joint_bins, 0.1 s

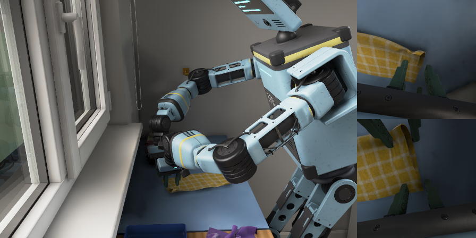R joints 97 13 -108 67 98 -59 -55, 529 -36 797, -6 19 -98, 95 31 0, 32. L joints 76 26 -80 89 -114 65 -13, 497 49 799, 10 -33 -94, 96 30 -1, 34. Torso joints 464. Base. Camera 442 1195 1416, 2 -95 -30, -100 -1 -3

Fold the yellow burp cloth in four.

128 128 128 127 128 128 128 75 128 128 128 128 128 128 128 79 128 128 128 128
